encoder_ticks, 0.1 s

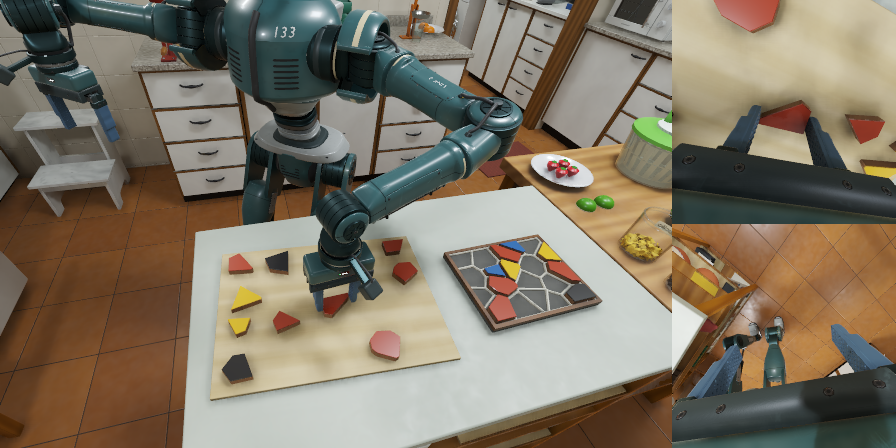R joints 108 63 -94 118 -77 97 -125, 385 -263 1082, 0 0 -100, 0 -100 0, 110. L joints 84 61 -96 99 -95 79 79, 458 325 910, 0 0 -100, 65 -76 0, 55. Torso joints 424. Base. Camera 792 432 1441, -68 -24 -69, -37 93 5
3278,2766,984,3389,1174,3155,630,110,3000,2746,951,3178,963,2942,2952,55,424,0,0,2048

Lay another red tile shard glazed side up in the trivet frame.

3279,2767,984,3390,1174,3155,630,110,3010,2751,958,3185,970,2957,2952,52,424,0,0,2048
